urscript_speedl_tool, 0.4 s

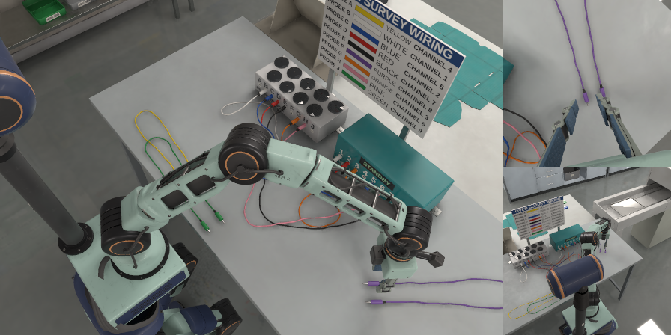R 299 1062 367, 1 100 0, 2 0 -100, 43. Base. Camera 1134, -2 84 55, 100 2 0

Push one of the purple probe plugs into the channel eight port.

speedl(in_tool([0.004, -0.009, 0.104, -0.02, 0.00, -0.02]), a=5)
rq_move(216)
set_base([0.000, 0.000, 0.000])
